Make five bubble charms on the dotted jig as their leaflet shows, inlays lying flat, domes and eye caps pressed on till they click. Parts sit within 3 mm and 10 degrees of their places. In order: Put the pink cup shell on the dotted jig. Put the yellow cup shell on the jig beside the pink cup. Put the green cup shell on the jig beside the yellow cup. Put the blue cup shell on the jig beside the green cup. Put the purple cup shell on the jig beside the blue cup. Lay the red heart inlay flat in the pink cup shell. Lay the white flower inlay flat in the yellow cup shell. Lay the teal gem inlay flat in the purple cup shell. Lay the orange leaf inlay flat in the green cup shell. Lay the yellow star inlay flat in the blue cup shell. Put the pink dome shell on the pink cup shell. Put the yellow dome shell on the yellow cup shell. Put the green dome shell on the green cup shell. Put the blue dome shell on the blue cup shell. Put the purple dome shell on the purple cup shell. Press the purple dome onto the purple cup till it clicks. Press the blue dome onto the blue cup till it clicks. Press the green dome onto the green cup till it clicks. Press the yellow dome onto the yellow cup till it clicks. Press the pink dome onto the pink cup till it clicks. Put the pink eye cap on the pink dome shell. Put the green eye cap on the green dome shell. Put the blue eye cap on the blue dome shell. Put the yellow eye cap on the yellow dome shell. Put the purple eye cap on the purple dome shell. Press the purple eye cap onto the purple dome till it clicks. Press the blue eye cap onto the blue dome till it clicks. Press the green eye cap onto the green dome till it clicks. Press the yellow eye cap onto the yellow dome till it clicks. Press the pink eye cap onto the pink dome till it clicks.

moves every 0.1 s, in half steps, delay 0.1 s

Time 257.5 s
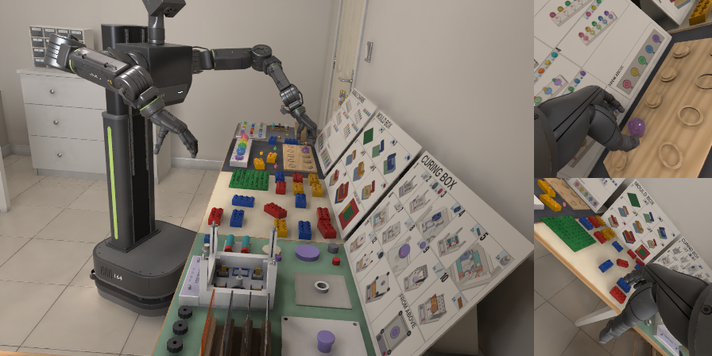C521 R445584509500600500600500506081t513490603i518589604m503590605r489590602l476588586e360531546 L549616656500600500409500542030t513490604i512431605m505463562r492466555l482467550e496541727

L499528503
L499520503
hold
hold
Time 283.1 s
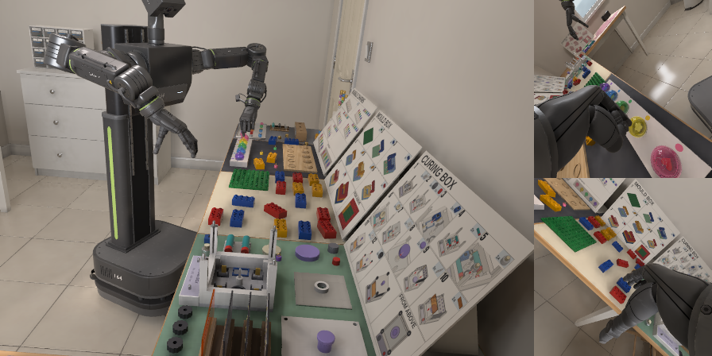C521 R444584509500600500600500506081t513490603i518589604m503590605r489590602l476588586e360531546 L484611657500600500525500597000t518464568i515463603m505463563r491466556l482468550e489539748

L501518504
L501512504i498493502
L499492506i498492503
L501470509i498491504
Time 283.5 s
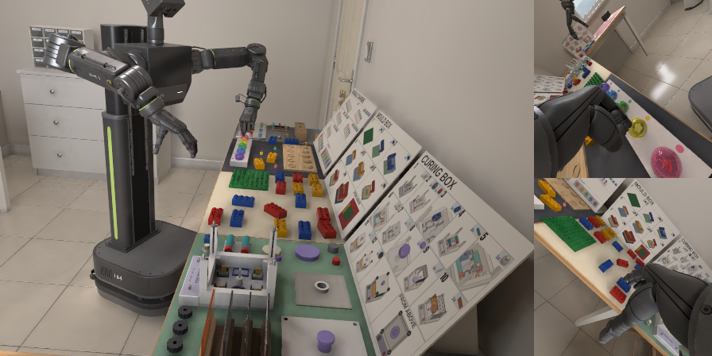C521 R444584509500600500600500506081t513490603i518589604m503590605r489590602l476588586e360531546 L484611657500600500525500597000t518463568i516466602m505463563r491466556l482468550e489540747

L501456521i498491504
L500450536i499496501
L498462559i500502499
L499476575
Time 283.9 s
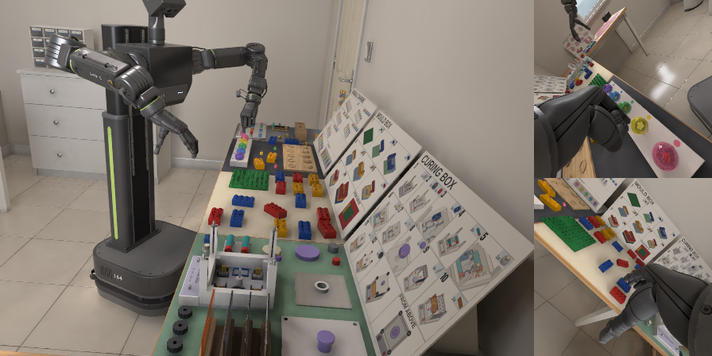C521 R445584509500600500600500506081t513490603i518589604m503590605r489590602l476588586e360531546 L484606660500600500524500597000t518463568i514458605m505463563r491466556l482468550e487538751

L500490574
L500496562i500499501
L501500545
L500502529
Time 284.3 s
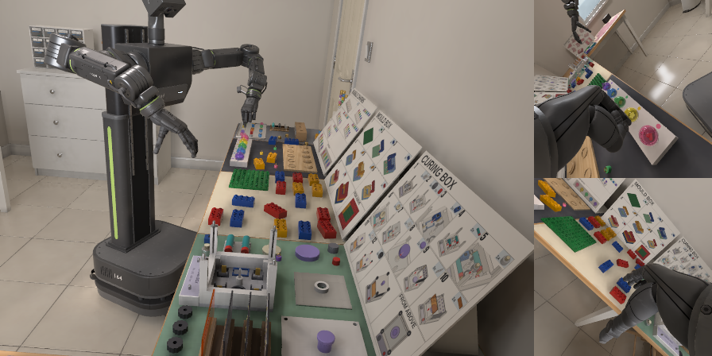C521 R445584509500600500600500506081t513490603i518589604m503590605r489590602l476588586e360531546 L484604670500600500524500597000t518463568i515461604m505463563r491466556l482468550e480541762

hold
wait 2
L499500503
hold
hold
